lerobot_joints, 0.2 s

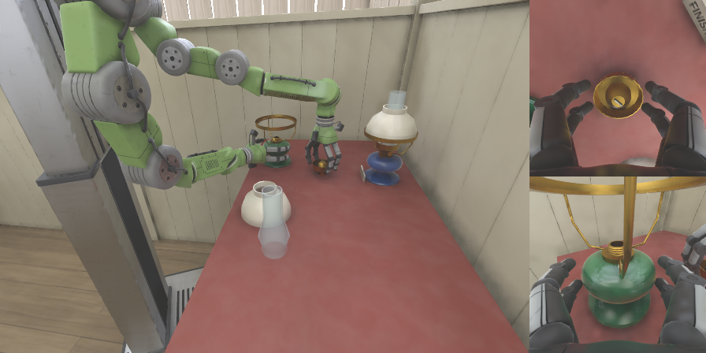R joints -51 -15 19 69 66 22 17, 468 162 864, 82 54 -17, 55 -84 0, 116, tips 18 -67 147, 18 65 147, -18 66 147, -18 -65 147. L joints -19 34 32 14 29 -95 154, 608 17 838, 0 0 -100, 29 -96 0, 76, tips 18 46 147, 18 -46 146, -18 -46 146, -18 46 146. Torso joints 766. Base. Camera 195 -754 1277, 21 85 -49, 96 -27 -5
{"right_j1.pos": -51.4, "right_j2.pos": -15.3, "right_j3.pos": 19.4, "right_j4.pos": 69.3, "right_j5.pos": 65.9, "right_j6.pos": 21.9, "right_j7.pos": 17.1, "right_grip.pos": 92, "right_thumb_x.pos": 18.4, "right_thumb_y.pos": -67.3, "right_thumb_z.pos": 146.5, "right_index_x.pos": 18.4, "right_index_y.pos": 64.8, "right_index_z.pos": 146.8, "right_middle_x.pos": -18.4, "right_middle_y.pos": 65.8, "right_middle_z.pos": 146.6, "right_ring_x.pos": -18.4, "right_ring_y.pos": -64.5, "right_ring_z.pos": 146.7, "left_j1.pos": -19.0, "left_j2.pos": 33.9, "left_j3.pos": 31.9, "left_j4.pos": 13.9, "left_j5.pos": 28.7, "left_j6.pos": -95.3, "left_j7.pos": 154.3, "left_grip.pos": 60, "left_thumb_x.pos": 18.4, "left_thumb_y.pos": 46.0, "left_thumb_z.pos": 146.9, "left_index_x.pos": 18.4, "left_index_y.pos": -45.7, "left_index_z.pos": 146.4, "left_middle_x.pos": -18.4, "left_middle_y.pos": -45.7, "left_middle_z.pos": 146.4, "left_ring_x.pos": -18.4, "left_ring_y.pos": 45.7, "left_ring_z.pos": 146.4, "t1.pos": 765.6, "forward.pos": 0.0, "left.pos": 0.0, "turn_left.pos": 0.0}

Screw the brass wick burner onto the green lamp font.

{"right_j1.pos": -51.5, "right_j2.pos": -15.4, "right_j3.pos": 19.7, "right_j4.pos": 69.2, "right_j5.pos": 66.3, "right_j6.pos": 22.0, "right_j7.pos": 16.8, "right_grip.pos": 90, "right_thumb_x.pos": 18.4, "right_thumb_y.pos": -67.0, "right_thumb_z.pos": 147.6, "right_index_x.pos": 18.4, "right_index_y.pos": 62.6, "right_index_z.pos": 146.8, "right_middle_x.pos": -18.4, "right_middle_y.pos": 64.2, "right_middle_z.pos": 146.8, "right_ring_x.pos": -18.4, "right_ring_y.pos": -61.3, "right_ring_z.pos": 146.7, "left_j1.pos": -18.9, "left_j2.pos": 33.9, "left_j3.pos": 31.9, "left_j4.pos": 13.9, "left_j5.pos": 28.7, "left_j6.pos": -95.4, "left_j7.pos": 154.4, "left_grip.pos": 60, "left_thumb_x.pos": 18.4, "left_thumb_y.pos": 46.0, "left_thumb_z.pos": 147.0, "left_index_x.pos": 18.4, "left_index_y.pos": -46.0, "left_index_z.pos": 146.4, "left_middle_x.pos": -18.4, "left_middle_y.pos": -46.0, "left_middle_z.pos": 146.4, "left_ring_x.pos": -18.4, "left_ring_y.pos": 46.0, "left_ring_z.pos": 146.4, "t1.pos": 765.6, "forward.pos": -0.1, "left.pos": 0.0, "turn_left.pos": 0.0}
